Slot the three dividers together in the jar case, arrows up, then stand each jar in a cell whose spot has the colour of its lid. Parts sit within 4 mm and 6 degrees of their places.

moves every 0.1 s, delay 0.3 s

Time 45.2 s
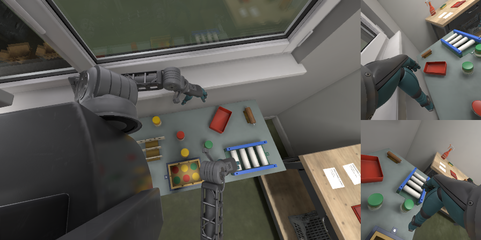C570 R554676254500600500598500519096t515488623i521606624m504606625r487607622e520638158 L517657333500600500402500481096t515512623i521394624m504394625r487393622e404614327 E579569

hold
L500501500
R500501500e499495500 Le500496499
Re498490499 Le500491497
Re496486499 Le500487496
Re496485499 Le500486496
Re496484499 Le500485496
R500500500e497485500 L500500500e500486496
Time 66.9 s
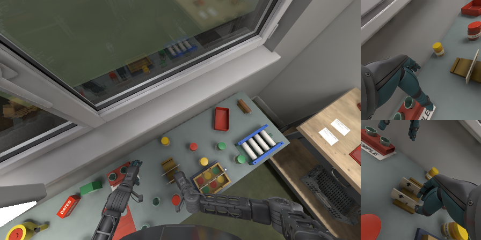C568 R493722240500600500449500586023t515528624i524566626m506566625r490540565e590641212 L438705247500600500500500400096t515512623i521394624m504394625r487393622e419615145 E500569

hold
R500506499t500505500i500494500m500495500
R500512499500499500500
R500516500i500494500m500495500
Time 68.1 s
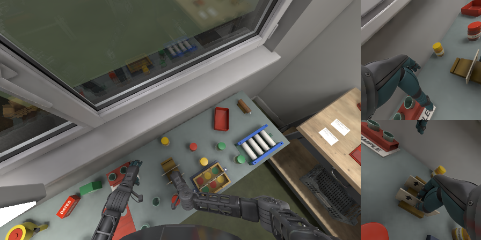C568 R490732240500600500449500586002t515537624i524553626m506554625r490540565e585643212 L438705247500600500499500400096t515512623i521394624m504394625r487393622e419615145 E500569

Rt501512495i498494497m500496497
Rt501511496
Ri498493497m500496498r500500497
R500498500
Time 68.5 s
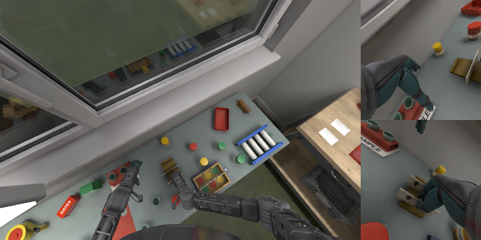C568 R490732240500600500449500586000t515539624i524552625m506553624r490540563e585643212 L438705247500600500499500400096t515512623i521394624m504394625r487393622e419615145 E500569

R500490500r500500497
R500480500r500501497
R500470500
R501462500500501499500
R503454499500507500500i499493498m499495498r500501498e512496496
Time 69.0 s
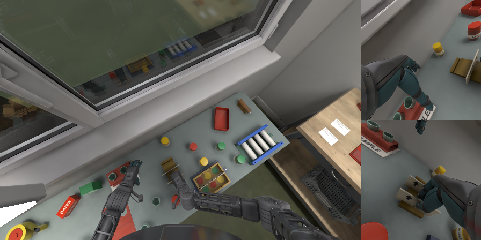C568 R490730240500600500449500586000t515539624i523552625m507553624r490540560e587642212 L438705247500600500499500400096t515512623i521394624m504394625r487393622e419615145 E500569

R508452499500514500500e510497490
R517459497500521500500e509497482
R526470496501525499500r500501499e508496476
R531480496501527499500e508495475
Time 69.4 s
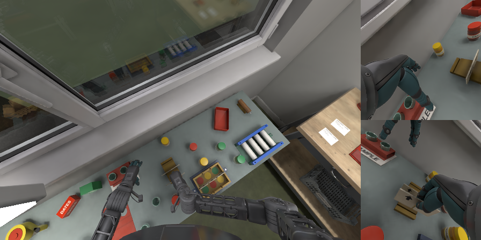C568 R491713239499600500455500589000t515539624i524552625m507553625r490542557e592641210 L438705248500600500499500400096t515512623i521394624m504394625r487393622e419615145 E500569

R533488496501528499500e507495476
R534494496501528499500
R533498495501527499500
R533500495501527499500
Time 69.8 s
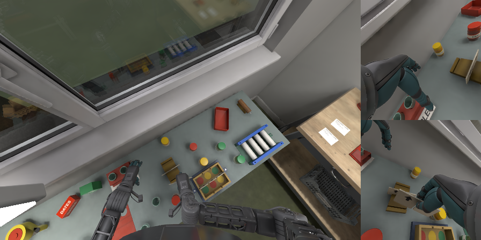C568 R502701238500600501489499599000t515538624i524551626m506553625r490543556e596639200 L438705247500600500499500400096t515512623i521394624m504394625r487393622e419615145 E500569

R532500496501527499500
R533500496501527499500e502495485
R533500495501527499500e503495486
R534501495501527499500e503494485
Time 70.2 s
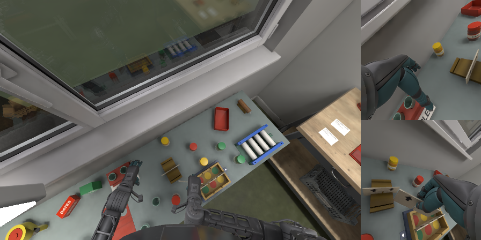C568 R518700236501600502533498594000t515538624i524551626m506553625r490543556e597636191 L438705247500600500499500400096t515512623i521394624m504394625r487393622e419615145 E500569

R536503495500527499500e504494485
R537508495500527499500e504494486
R535514496501525499500e502495488
R524519497501519499500
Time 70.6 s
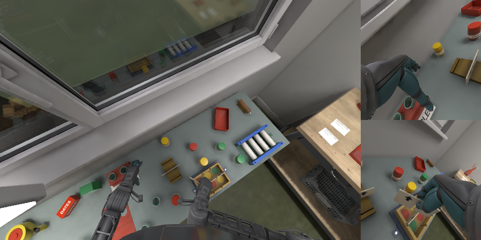C568 R532700233502600502567497574000t515538624i524551626m506553625r490543556e599634185 L438705247500600500499500400096t515512623i521394624m504394625r487393622e419615145 E500569

R513521498500513500500
R504514499
R501505500500502500500
hold
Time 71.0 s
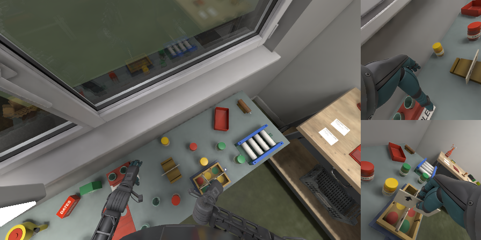C568 R543707232503600502585496552000t515538624i524551626m506553625r490543556e598633181 L438705247500600500499500400096t515512623i521394624m504394625r487393622e419615145 E500569

hold
hold
hold
R500505500502503498500
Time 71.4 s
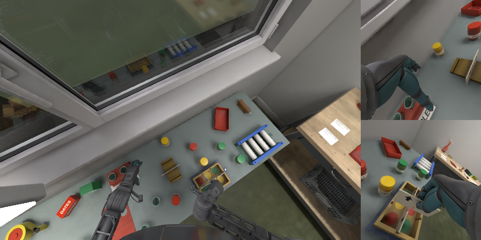C568 R543709232503600502586496551000t515538624i524551626m506553625r490543556e598633181 L438705247500600500499500400096t515512623i521394624m504394625r487393622e419615145 E500569

R500510500503505497500
R499513499503505498500
R500511500502503499500
R500507500
R500503500
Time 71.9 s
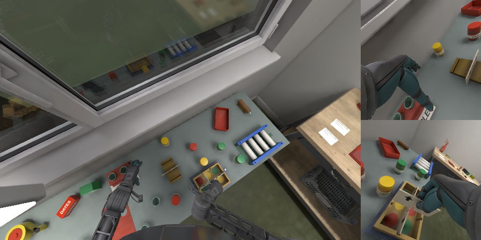C568 R543711232506600504588493547000t515538624i524551626m506553625r490543556e594635180 L438705247500600500499500400096t515512623i521394624m504394625r487393622e419615145 E500569

hold
hold
R501501500500501500500
R501502500
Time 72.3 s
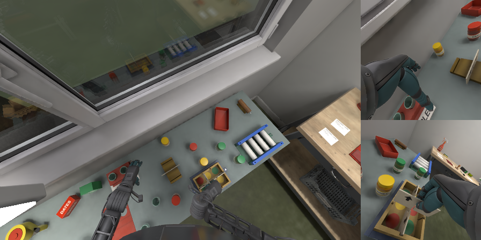C568 R543714232507600505589492545000t515538624i524551626m506553625r490543556e593635180 L438705247500600500499500400096t515512623i521394624m504394625r487393622e419615145 E500569

R500506500
R500509500
R500511500501500500500
R500511500
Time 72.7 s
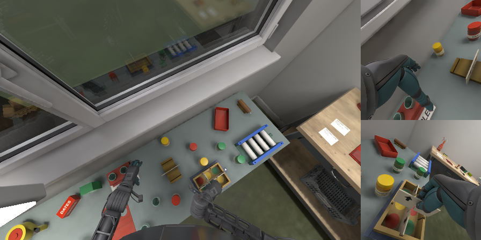C568 R544715232507600505589492544000t515538624i524551626m506553625r490543556e593635180 L438705247500600500499500400096t515512623i521394624m504394625r487393622e419615145 E500569

R500512500
R500511500
R500507500
hold
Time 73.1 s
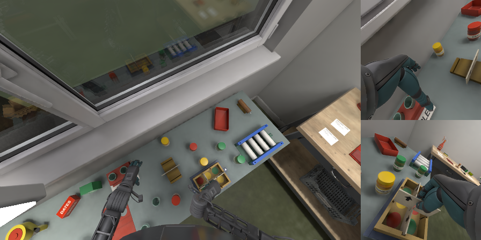C568 R544720232507600506589491544000t515538624i524551626m506553625r490543556e591636181 L438705247500600500499500400096t515512623i521394624m504394625r487393622e419615145 E500569

hold
hold
R500504499t503516494i497490496m499492496e501501504
R500507499t503520492i496488495m499490495
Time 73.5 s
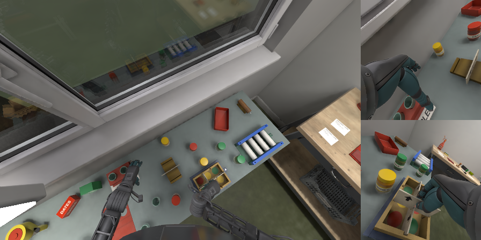C568 R544722232507600506589491544000t515538624i524551626m506553625r490543556e591637181 L438705247500600500499500400096t515512623i521394624m504394625r487393622e419615145 E500569

R500509500
R499509500500500501500t503521492
hold
hold
R500501500
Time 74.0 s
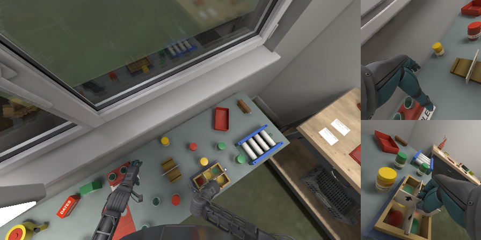C568 R543725232506600506589492544000t514539624i522551625m506552625r490543556e590637182 L438705247500600500499500400096t515512623i521394624m504394625r487393622e419615145 E500569

hold
Rt503515494i499491496m500493496
Rt501505499i500497499m500497499
Rt500499500i500501500m500501500
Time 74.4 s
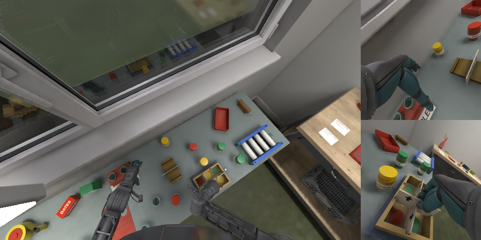C568 R544725232506600506589492544000t514539624i522551626m506553625r490543556e590637182 L438705247500600500499500400096t515512623i521394624m504394625r487393622e419615145 E500569

Rt500497500i500503500m500503500
Rt500496500i499506501m500505500
Rt500493500i500512501m500508500r500498504
Rt500496500i500508499m500506500r500497506
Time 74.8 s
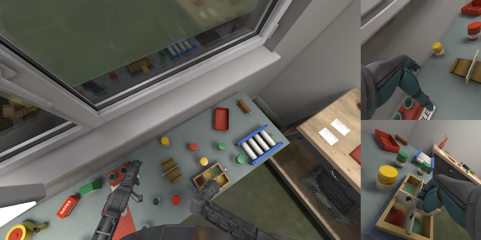C568 R544725232506600506589492544001t515537624i523552626m506554625r490543556e590637182 L438705247500600500499500400096t515512623i521394624m504394625r487393622e419615145 E500569

R500499500i501504499r500498508
Ri501500499
Rr500500504
R500499500
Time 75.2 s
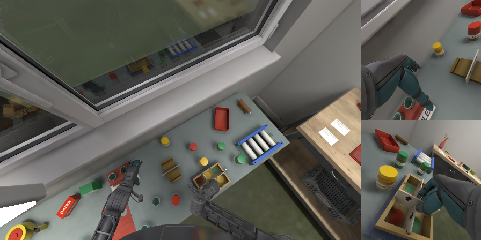C568 R544725232506600506589492544015t514532624i523562626m506561625r490540560e590637182 L438705247500600500499500400096t515512623i521394624m504394625r487393622e419615145 E500569

R500493500
R500487500
R502485500
R503486501
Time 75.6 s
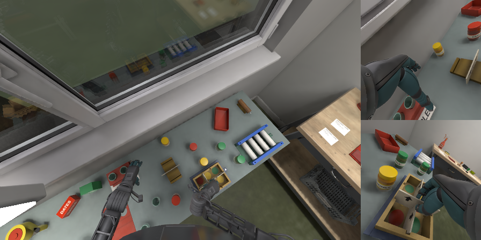C568 R543725232506600506589492544015t515532624i524562625m506562625r490540565e590637182 L438705247500600500499500400096t515512623i521394624m504394625r487393622e419615145 E500569

R506491503
R509497504
R507502503
R503505501
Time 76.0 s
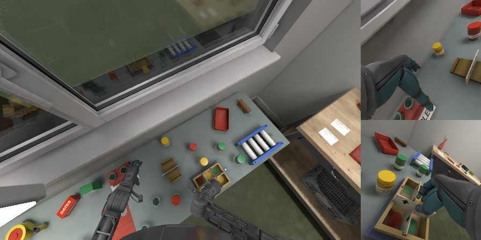C568 R544719232506600506589492544015t515532624i524562625m506562625r490540566e593636181 L438705247500600500499500400096t515512623i521394624m504394625r487393622e419615145 E500569

R501509500
R500511500
R500511500
R500511500
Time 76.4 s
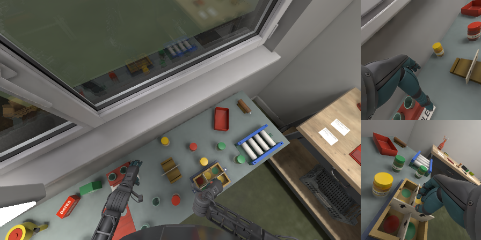C568 R547721233506600506589492544015t515532624i524562625m506562625r490540566e594635181 L438705247500600500499500400096t515512623i521394624m504394625r487393622e419615145 E500569

R500512501
R500511501t501501500
R500507500t501501501
Rt501500501
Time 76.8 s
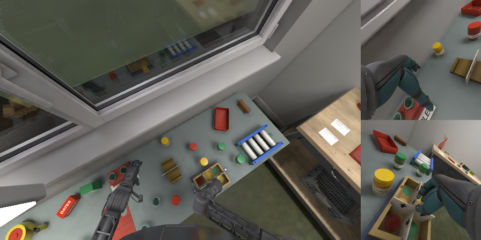C568 R547725233506600506589492544015t515532624i524562625m506562625r490540566e592636182 L438705247500600500499500400096t515512623i521394624m504394625r487393622e419615145 E500569

hold
hold
R500491500t502494501i500503500m500504500e505499502
R497480501500498499500t502492501
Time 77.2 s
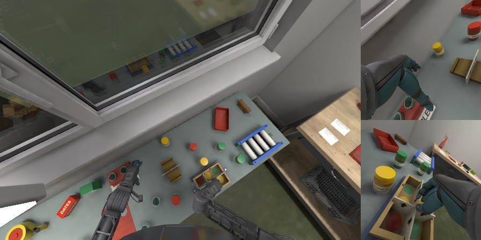C568 R547726233506600506590492544013t514534624i524562625m506562625r490540566e591637182 L438705247500600500499500400096t515512623i521394624m504394625r487393622e419615145 E500569

R483475505499489499500t500495500i500503500
R468479509499480500500
R460487512499475500500t499501499
R461495512499473500500
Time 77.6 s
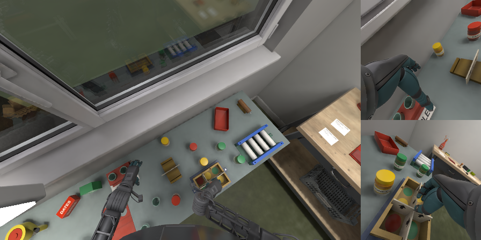C568 R544720234506600506587492549023t516527625i524565625m506565625r490540566e593636183 L438705247500600500499500400096t515512623i521394624m504394625r487393622e419615145 E500569

R463499511498473500500e497506520
R465500510498473500500
R466500510498473500500
R467500510498472501500
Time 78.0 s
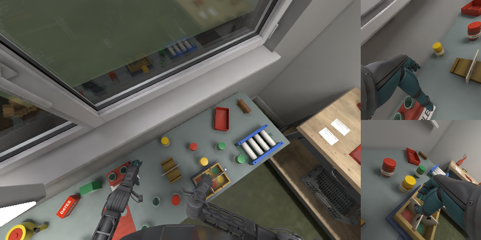C568 R528716239504600506562493578022t515528624i524565625m506566625r490540566e591639189 L438705247500600500499500400096t515512623i521394624m504394625r487393622e419615145 E500569

R468500510498472501500
R468500511499473501500e500503523
R467500510499473501500e498503525
R466500510498472500500e497503525
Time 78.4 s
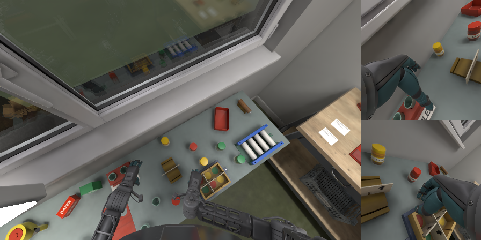C568 R514717243502600504526496596022t515528624i524565625m506566625r490540566e591640197 L438705247500600500500500400096t515512623i521394624m504394625r487393622e419615145 E500569

R465500511498472500500e494503525
R463500512498473501500e491503527
R461501512498474501500e487503530
R461504512498475500500
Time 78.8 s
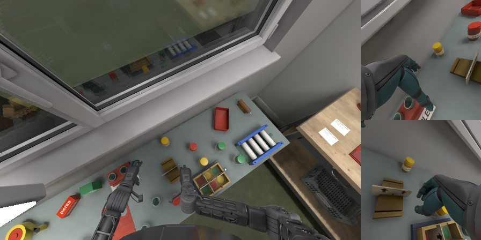C568 R499717248501600503487498599022t515528624i524565625m506566625r490540566e589642207 L438705247500600500499500400096t515512623i521394624m504394625r487393622e419615145 E500569

R470510509499480500500
R483515505499487501500
R494512501499494501500
hold
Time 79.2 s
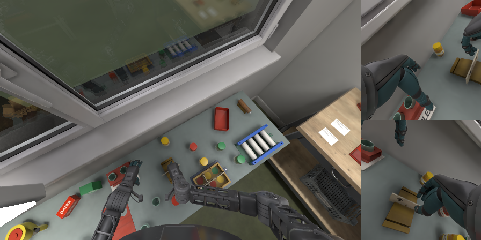C568 R484719253501600501454500589022t515528624i524565625m506566625r490540566e582643219 L438705248500600500500500400096t515512623i521394624m504394625r487393622e419615145 E500569

hold
hold
R501505500t500504500i500495500m500496500
R500511499500501500500
R500516499t500504500i500495500m500496500
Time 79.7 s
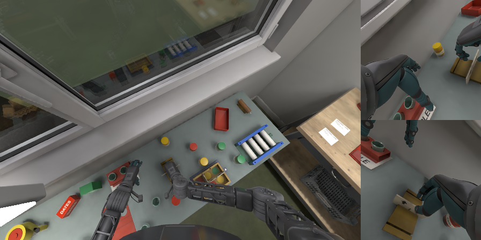C568 R482722253500600500449500586022t515528624i524565625m506566625r490540566e581643220 L438705247500600500499500400096t515512623i521394624m504394625r487393622e419615145 E500569

R500518499t500504500i500495500m500496500
R500518500i500495500m500496500
R500516500t500503500i500495500m500496500
R500509500t500504500i500495500m500495500
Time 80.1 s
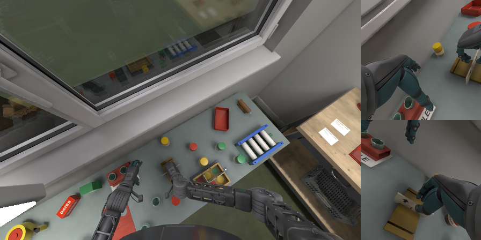C568 R482727252500600500449500586012t515533624i524559625m506561625r490540566e579644219 L438705247500600500499500400096t515512623i521394624m504394625r487393622e419615145 E500569

R500503500i500495500m500495500
Rt500504500i500495500m500495500
Rt500499500i499499499m500495500
Rt500504498i499497498m500499499
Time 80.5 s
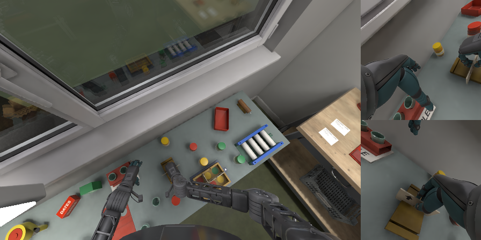C568 R482732252500600500450500586004t515536624i524554626m506556625r490540566e577644219 L438705247500600500499500400096t515512623i521394624m504394625r487393622e419615145 E500569

Rt501509497i498496498m500498498r500501498
Rt501514495i499495498m500498497r500500497
Rt501512496
R500498500i498494498m499496498r500500497e501499504
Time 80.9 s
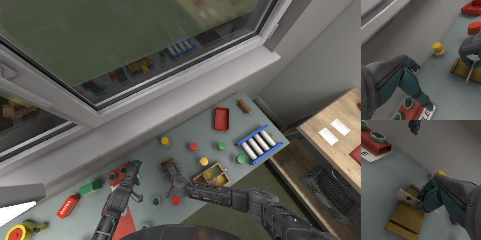C568 R483732252500600500450500586000t515537624i524552625m506553625r490540565e577645218 L438705247500600500499500400096t515512623i521394624m504394625r487393622e419615145 E500569

R500490500t501510497r500500497
R500480501i498493498
R500469500r500501497
R502460500500501500500
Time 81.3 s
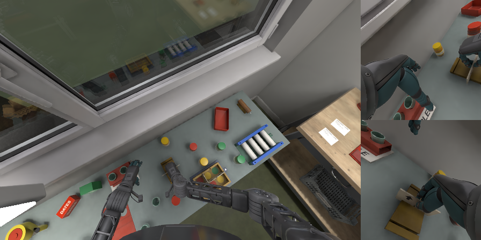C568 R482731252500600500450500586000t515539624i524553626m506553624r490540562e578644219 L438705247500600500499500400096t515512623i521394624m504394625r487393622e419615145 E500569

R512456499500507500500e519495497
R524458496500514500500r500501498e523494490
R536470493501520499500e524494480
R544483492501525499500e523493473
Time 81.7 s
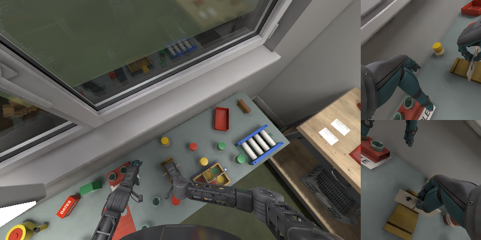C568 R483717253500600500451500587000t515539624i524552626m506553625r490541558e584643219 L438705247500600500499500400096t515512623i521394624m504394625r487393622e419615145 E500569

R546493493501528499500r500501499e520493472
R545498493501528500500e516494474
R543501493501528499500e513494475
R541501493501528499500e510494477
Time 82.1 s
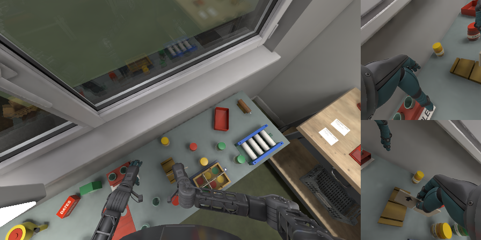C568 R499706250500600501480499598000t515539624i524552626m506553625r490542557e594640209 L438705247500600500499500400096t515512623i521394624m504394625r487393622e419615145 E500569

R540501494501528499500e508494479
R540501494501528499500e508494481
R541500493501528499500
R541500493501528499500
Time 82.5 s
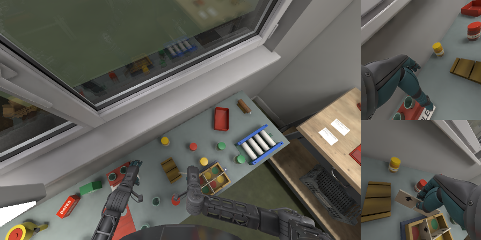C568 R516706247501600502520498598000t515539624i524552626m506553625r490543556e599637200 L438705247500600500499500400096t515512623i521394624m504394625r487393622e419615145 E500569

R543501493501527499500
R545501493501527499500
R547500493501526500500e514488488
R546501493500524500500e516487491
